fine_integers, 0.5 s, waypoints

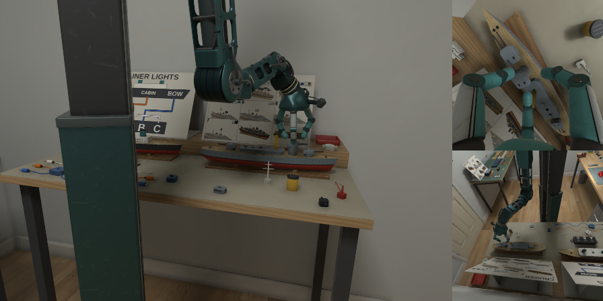R 427 217 131, 15 10 -98, -99 4 -15, 50, tips 0 -33 152, 29 17 152, -29 17 152. Base. Camera -54 -598 322, 28 92 -26, 96 -29 2
42681,21704,13111,-20627,21222,-527,5004,0,-3324,15187,2901,1675,15198,-2878,1661,15230,0,0,0

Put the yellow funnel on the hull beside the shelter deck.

38517,13935,10889,-18624,19752,-1938,4999,0,-3331,15185,2922,1698,15193,-2907,1632,15224,1,0,2
